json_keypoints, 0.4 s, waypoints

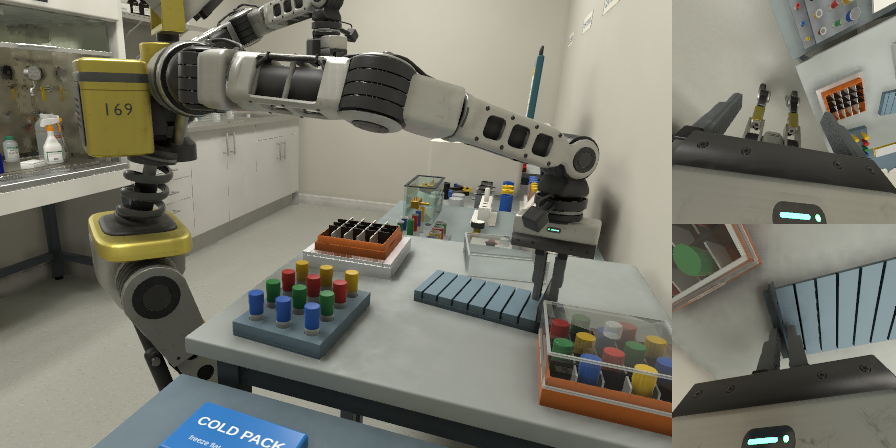R 443 -589 43, 0 0 -100, -45 89 0, 12. L 402 27 326, 0 0 -100, 0 -100 0, 110. Base. Camera -175 -983 337, 50 82 -28, 86 -51 3
{"right": {"points": [443.2, -588.2, 163.4, 450.1, -602.9, 43.4, 435.7, -574.6, 43.4]}, "left": {"points": [402.3, 26.6, 445.8, 402.3, -38.4, 325.8, 402.3, 91.6, 325.8]}, "base": [0.0, 0.0, 0.000]}

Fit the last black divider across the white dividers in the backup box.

{"right": {"points": [443.0, -588.3, 162.8, 447.4, -597.6, 42.8, 438.2, -579.9, 42.8]}, "left": {"points": [402.1, 26.6, 445.9, 402.1, -38.4, 325.9, 402.2, 91.6, 325.8]}}
